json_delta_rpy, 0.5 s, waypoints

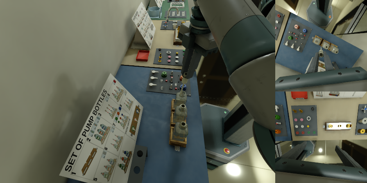R 439 -381 277, 0 0 -100, 0 -100 0, 128. L 421 334 316, 0 1 -100, -70 71 1, 20. Base. Camera 441 742 662, 28 -58 -77, -93 -36 -7

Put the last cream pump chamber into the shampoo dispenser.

{"right": {"position": {"x": 0.1, "y": -0.4, "z": -0.1}}, "left": {"position": {"x": -8.8, "y": -50.8, "z": -13.9}, "rotation": {"roll": -0.8, "pitch": 0.2, "yaw": 0.0}, "grip": 0.00}, "base": {"forward": -0.1, "left": -0.1, "turn_left": 0.0}}
